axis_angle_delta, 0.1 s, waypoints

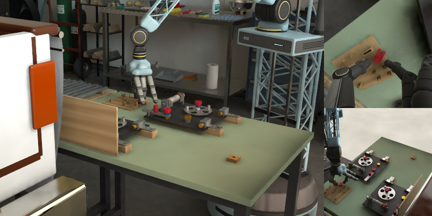R 775 -137 42, 0 0 -100, 24 97 0, 36, tips 0 -31 176, 30 123 159, 0 28 178, -30 123 159. Base. Camera 1964 1552 674, -59 -75 -32, -79 61 2

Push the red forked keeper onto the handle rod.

position: 0.1 -0.1 -1.1; rotation: -0.07 -0.95 0.31 0.3; gripper: 3.5; thumb: 0.0 0.0 0.0; index: 0.0 0.3 -0.2; middle: 0.0 -0.1 0.0; ring: 0.0 0.3 -0.3
base: 0.0 0.0 0.0
